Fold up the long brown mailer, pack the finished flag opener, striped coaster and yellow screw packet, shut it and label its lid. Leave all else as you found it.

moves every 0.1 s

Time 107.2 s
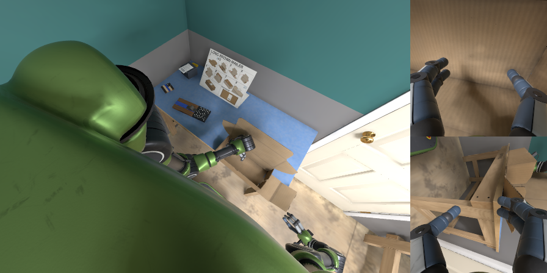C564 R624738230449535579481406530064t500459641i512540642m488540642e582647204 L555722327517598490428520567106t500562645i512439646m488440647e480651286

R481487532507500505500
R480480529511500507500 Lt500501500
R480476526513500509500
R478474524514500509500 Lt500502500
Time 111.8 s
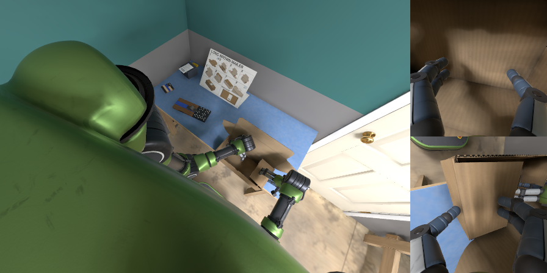C564 R591704284465584542435446553064t500459640i512541642m488540642e547652201 L555722326517598490428520567105t500562645i512439646m488440647e480651286

hold
hold
R497507501494500497500t500502497i500497497m500497497
R496514501488501493500t500504500i500497500m500497500
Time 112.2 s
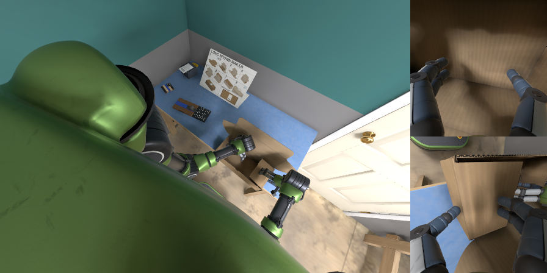C564 R591705284465584541434447553063t500459639i512540641m488540641e547652202 L555722326517598490428520567105t500562645i512439646m488440647e480651286

R495520501484502488500t500505500i500496500m500497500
R497523502483502484500t500505499i500496499m500497499
R498523502483501482500
R499522502484501482500
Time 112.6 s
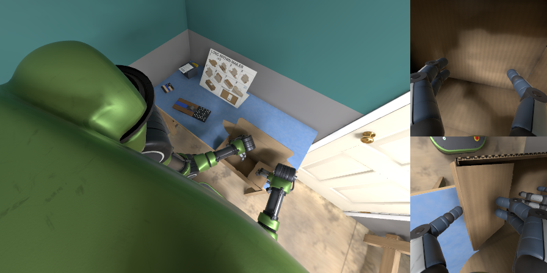C564 R590711284479594526429467562054t500464638i512536640m488535640e550652204 L555722326517598490428520567105t500562645i512439646m488440647e480651286

R500521501486501484500
R502519500488501486500t500501499
R503518499490501488500
R503516498491501490500
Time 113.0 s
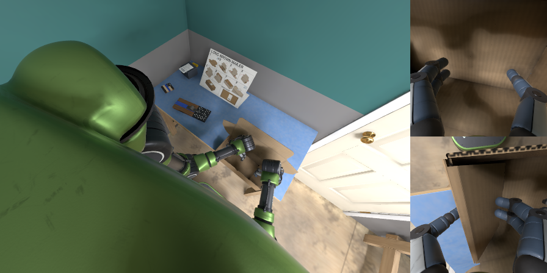C564 R591718283495599512426488566053t500466637i512536639m488535639e552652207 L555722326517598490428520567105t500561645i512439646m488440647e481651286

R503515498492500492500i500498499m500499499
R503513498494500493500
R503512498495500494500t500500499
R503511498495500495500
